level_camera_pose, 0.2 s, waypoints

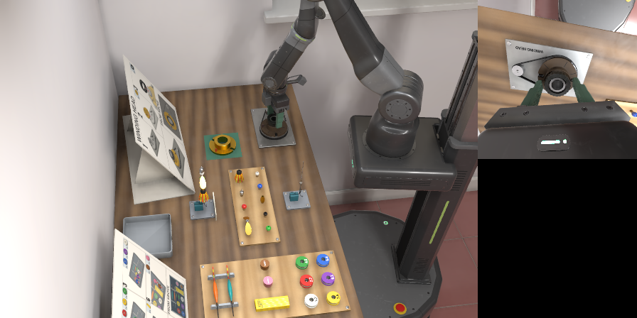R 120 1273 1409, 0 100 0, 36 0 -93, 61. Camera 1341, 0 72 69, 100 0 0
R530818602500600500536500407061

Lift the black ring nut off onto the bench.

R530818602500600500536500407021
